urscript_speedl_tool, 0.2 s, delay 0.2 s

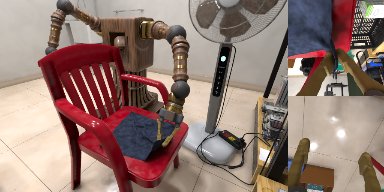R -577 374 1001, 0 100 0, 83 0 -56, 100. L 70 406 458, -33 83 -45, 89 12 -43, 1. Camera 826, 0 42 91, 100 0 0

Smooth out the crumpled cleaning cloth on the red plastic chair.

speedl(in_tool([0.000, 0.000, 0.000, 0.00, 0.00, 0.00]), a=5) # right
rq_move(0) # right
speedl(in_tool([0.025, 0.017, 0.061, -0.01, 0.00, 0.02]), a=5) # left
rq_move(198) # left
